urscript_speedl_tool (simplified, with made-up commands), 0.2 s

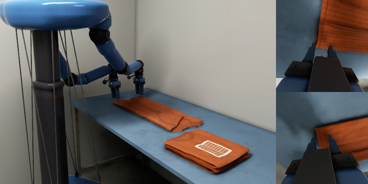R 20 584 2139, 5 100 -7, 57 -9 -82, 44. L -158 583 2016, 11 99 -3, 57 -9 -82, 43. Base. Camera 1435, 0 26 97, 100 -1 0

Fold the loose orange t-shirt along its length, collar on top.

right: speedl(in_tool([0.001, -0.009, 0.070, -0.05, 0.00, 0.00]), a=5)
right: rq_move(137)
left: speedl(in_tool([0.005, -0.011, 0.069, -0.04, -0.01, 0.01]), a=5)
left: rq_move(138)
set_base([0.000, 0.000, 0.00])
